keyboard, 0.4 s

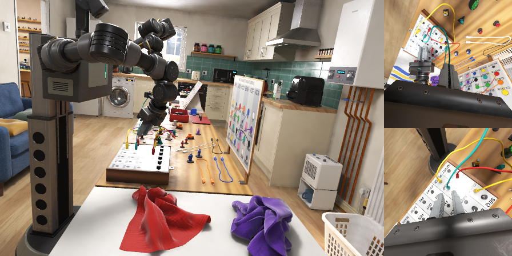R -175 289 1040, -41 86 29, 59 1 81, 19. L -139 111 1204, 24 91 -35, 83 0 56, 3. Base. Camera 1215, 2 23 97, 100 -10 0

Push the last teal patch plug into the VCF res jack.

R> d50 r37 w47 e12 z16 L> x2
